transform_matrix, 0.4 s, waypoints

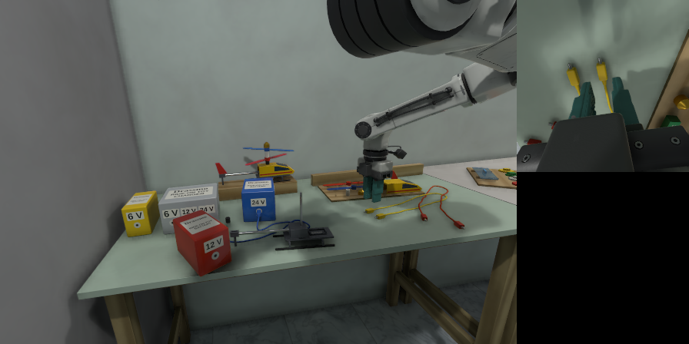R 538 -439 57, 0 0 -100, 94 -34 0, 25. Base. Camera 210 300 369, 74 -61 -28, -65 -76 -6
matrix: 0.339 0.941 0.001 0.538 0.941 -0.339 -0.001 -0.439 -0.001 0.001 -1.000 0.057; gripper: 0.025
base: 0.000 0.000 0.000

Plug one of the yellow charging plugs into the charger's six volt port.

matrix: 0.338 0.941 -0.001 0.539 0.941 -0.338 0.000 -0.439 0.000 -0.001 -1.000 0.015
